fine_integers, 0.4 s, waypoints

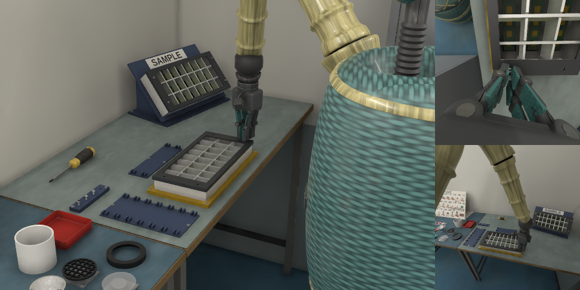R 413 -627 70, 0 -2 -100, 87 -50 1, 7. Base. Camera 185 1008 790, 17 -89 -42, -98 -20 2
41257,-62727,7026,27051,15628,-186,748,0,0,0

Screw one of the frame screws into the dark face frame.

40338,-61703,6984,31278,2468,-606,0,-2,1,-2
